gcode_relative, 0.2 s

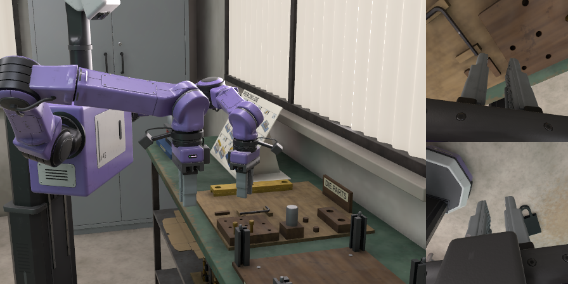R 450 -330 987, 0 -1 -100, 50 -87 0, 22. L 513 18 888, -1 1 -100, -24 -97 -1, 25. Base. Camera 767 -1416 1404, -23 94 -25, 97 23 0

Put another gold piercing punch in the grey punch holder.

T2 G91 G1 X16.1 Y-43.9 Z-4.9 A-0.3 B0.2 C-6.6 S24.6
